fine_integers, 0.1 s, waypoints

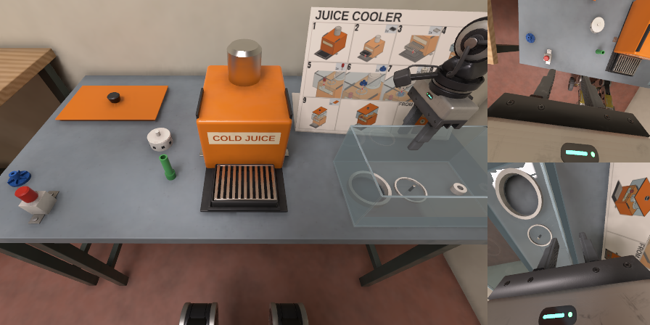R 476 -373 92, 0 0 -100, 100 -1 0, 40. L 369 341 346, 16 0 -99, -2 -100 0, 50. Base. Head 0 51. Camera 116 0 445, 63 0 -78, 0 -100 0
47592,-37348,9225,22275,22144,-81,4019,36870,34098,34635,31299,-317,2539,5012,0,0,0,-3,8893

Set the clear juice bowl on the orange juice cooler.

47589,-37357,9354,22216,22197,54,19,36870,34097,34638,31300,-316,2539,5012,32,-1,0,73,8859
